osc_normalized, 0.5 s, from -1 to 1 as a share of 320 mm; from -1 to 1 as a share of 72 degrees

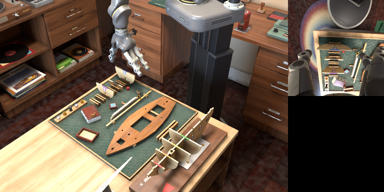R 409 -22 944, -1 2 -100, -39 92 2, 152, tips 0 -89 176, 30 120 161, 0 87 178, -30 125 157. Base. Camera 888 1158 1806, -34 -69 -64, -89 46 -2

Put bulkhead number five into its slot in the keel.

[-0.001, -0.008, -0.017, 0.002, -0.005, 0.001, -1.00, 0.000, 0.000, 0.000, 0.000, 0.000, 0.000, 0.000, 0.000, 0.000, 0.000, 0.000, 0.000, 0.000, 0.000, 0.000]
